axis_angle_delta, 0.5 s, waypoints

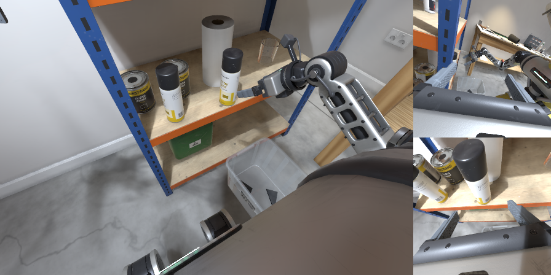R 434 -389 660, 73 13 -67, 17 -99 -1, 110. L 427 91 932, -20 -97 -15, -97 17 14, 110. Camera 104 -35 1024, 51 -28 -81, -49 -87 0

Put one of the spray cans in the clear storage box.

right position: 0.2 0.1 -0.7; rotation: -0.06 0.98 -0.21 0.2
left position: 0.0 0.0 0.0
